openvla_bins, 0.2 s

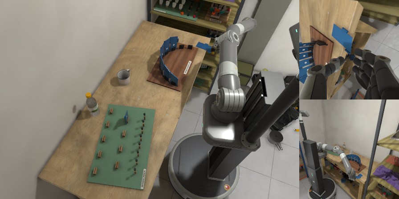R 526 -406 1802, -58 42 69, 81 36 46, 25, tips 0 -26 175, 30 22 177, 0 23 177, -30 22 177. Base. Camera 1338, 0 -55 -83

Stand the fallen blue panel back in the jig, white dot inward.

130 131 129 129 121 150 46 128 129 128 128 129 128 128 128 128 128 128 128 128 128 128
